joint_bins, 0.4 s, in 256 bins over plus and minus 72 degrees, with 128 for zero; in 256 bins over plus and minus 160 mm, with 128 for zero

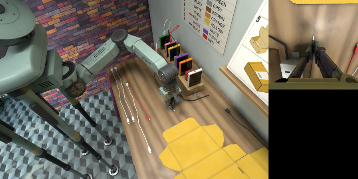R joints -28 101 92 103 79 85 8, 685 -206 18, 0 -1 -100, -99 -13 0, 7. Torso joints 596. Base. Camera 497 -696 798, 3 66 -75, 94 -28 -20

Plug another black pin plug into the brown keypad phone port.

128 132 124 127 124 132 129 14 128 128 128 128
